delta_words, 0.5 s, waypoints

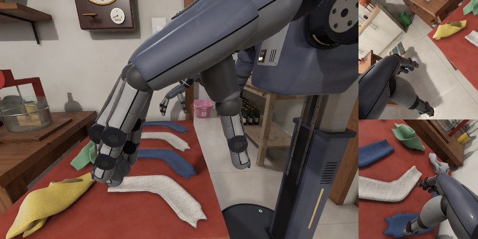R -31 248 777, 0 100 0, -98 0 -19, 95, tips 15 -8 124, 21 101 125, 4 103 125, -12 103 122, -28 101 104. L 1 88 135, 0 100 0, 100 0 -3, 95, tips 15 8 124, 21 -101 126, 4 -102 125, -13 -102 122, -28 -101 104. Base. Camera 1161, -1 35 94, 100 3 0

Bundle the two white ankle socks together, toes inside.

R left 32 down 3 near 4 cw 2 close 24t500512500i500489500m500488500r500487500l500491505 L left 1 down 45 away 109 cw 10 close 23t500488500i500512500m500512500r500513500l501508504 B500500500
